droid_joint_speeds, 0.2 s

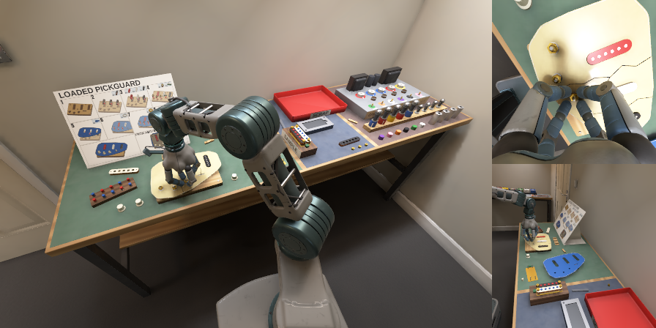R joints 14 -55 29 86 0 65 100, 548 246 45, 0 0 -100, 52 -86 0, 20, tips 0 -20 158, 20 0 157, 0 20 157, -20 0 158. Torso joints 474. Base. Head -13 47. Camera 18 145 646, 67 -16 -73, -23 -97 0

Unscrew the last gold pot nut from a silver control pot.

[-0.07, 0.08, -0.03, 0.06, 0.00, -0.02, 2.17, 0.87, 0.000, 0.000, 0.000, 0.000, 0.000, 0.000, 0.000, 0.000, 0.000, 0.000, 0.000, 0.000, 0.001, 0.000, 0.000, 0.00, 0.00, 0.00]
